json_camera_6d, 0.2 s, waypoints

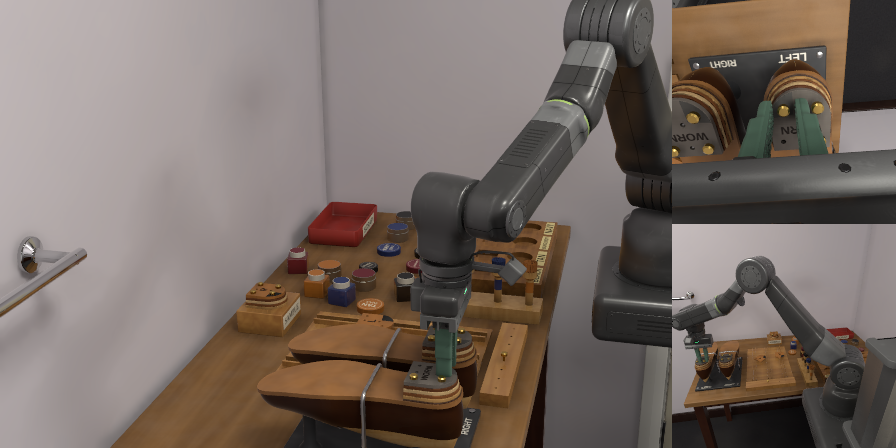R 147 185 1243, 4 94 35, -30 34 -89, 19. Base. Camera 783, -4 -94 -35
{"arm": {"position": [0.147, 0.185, 1.243], "rotation": [0.953, 0.073, -0.295, -0.302, 0.342, -0.890], "gripper": 0.019}, "base": [0.000, 0.000, 0.000]}

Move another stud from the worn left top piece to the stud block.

{"arm": {"position": [0.148, 0.185, 1.243], "rotation": [0.953, 0.070, -0.296, -0.302, 0.344, -0.889], "gripper": 0.000}, "base": [0.000, -0.001, 0.000]}
